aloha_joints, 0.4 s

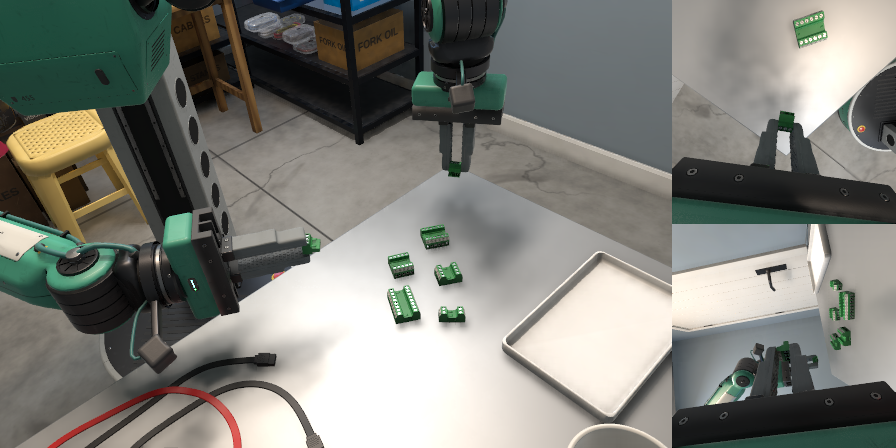R joints 64 -18 -75 50 -34 37 0, 548 424 115, -19 98 0, -1 0 -100, 14. L joints 0 130 -44 114 124 -42 153, 334 624 58, -1 0 -100, -31 -95 0, 15. Torso joints 577. Camera 939 515 473, -76 -9 -64, -2 99 -12
[0.007, 2.277, -0.772, 1.988, 2.165, -0.736, 2.674, 0.13, 1.114, -0.312, -1.310, 0.868, -0.591, 0.642, 0.009, 0.13, 0.577]

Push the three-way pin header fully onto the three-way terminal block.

[-0.149, 2.197, -0.351, 1.902, 2.102, -0.955, 2.332, 0.00, 1.117, -0.312, -1.311, 0.870, -0.591, 0.640, 0.011, 0.00, 0.576]
